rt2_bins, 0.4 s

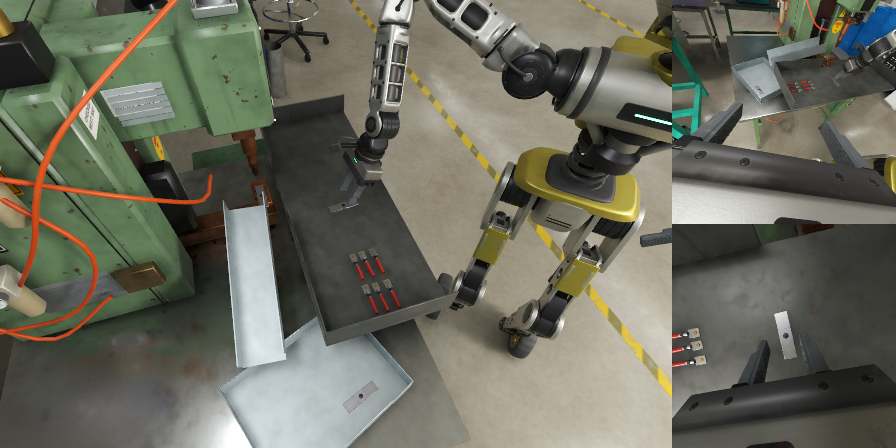R 240 -517 869, 28 -25 -93, -66 -75 0, 42. L 362 56 1106, 32 -82 -48, -94 -33 -6, 110. Camera 816 -251 1570, -54 -28 -80, -46 89 0

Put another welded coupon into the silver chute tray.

0 129 126 124 128 128 128 157 128 128 128 128 128 128 0
